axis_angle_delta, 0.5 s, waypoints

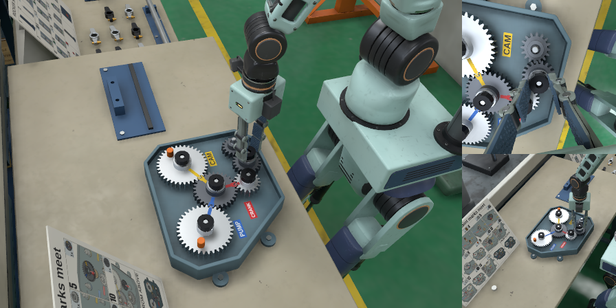R 299 -32 101, 0 0 -100, -91 -41 1, 31. Base. Camera 605 551 828, -27 -60 -75, -94 34 7

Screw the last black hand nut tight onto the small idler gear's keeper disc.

position: 0.1 0.0 0.0; rotation: 0.32 -0.89 0.32 0.4; gripper: 4.6
base: 0.0 0.0 0.0
